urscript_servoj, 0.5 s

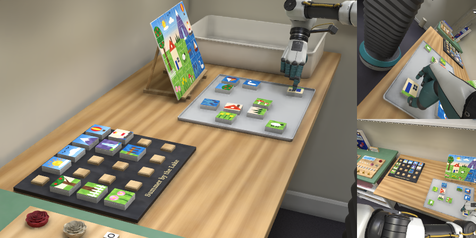R joints 15 58 52 89 -99 -114, 297 -579 43, 0 0 -100, 13 99 0, 35, tips 15 13 124, 15 82 125, 6 44 74, -10 40 66, -21 39 60. Torso joints 399. Base. Camera 371 1171 686, 16 -89 -42, -98 -19 3
servoj([0.2701, 1.0060, 0.9031, 1.5556, -1.7193, -1.9835])
rq_move(162)
set_thumb([0.015, 0.013, 0.124])
set_index([0.015, 0.082, 0.125])
set_middle([0.006, 0.044, 0.074])
set_ring([-0.010, 0.040, 0.066])
set_little([-0.021, 0.039, 0.060])
set_torso([0.399])
set_base([0.000, 0.000, 0.0000])

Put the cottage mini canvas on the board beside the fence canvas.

servoj([0.3089, 0.9715, 0.8461, 1.4915, -1.7174, -2.0182])
set_thumb([0.015, 0.012, 0.124])
set_index([0.015, 0.081, 0.125])
set_little([-0.022, 0.039, 0.060])
